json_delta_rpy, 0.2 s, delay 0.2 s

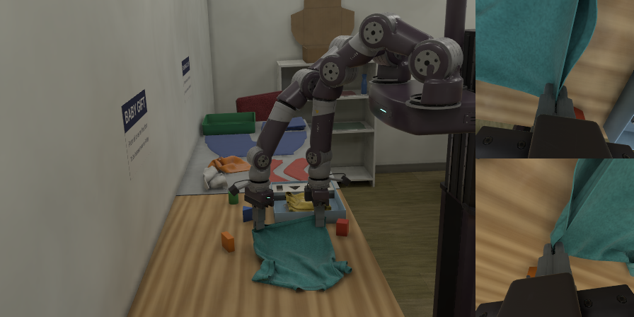R 512 -26 74, 5 1 -100, -57 82 -1, 4. L 318 -26 73, 0 1 -100, 0 -100 -1, 7. Base. Camera 528 1400 734, 3 -96 -29, -100 -1 -5

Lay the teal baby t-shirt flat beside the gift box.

{"right": {"position": {"x": 0.6, "y": -13.6, "z": -10.5}, "rotation": {"roll": 0.2, "pitch": 0.5, "yaw": -1.8}, "grip": 0.06}, "left": {"position": {"x": -0.1, "y": -13.7, "z": -10.9}, "grip": 0.06}}
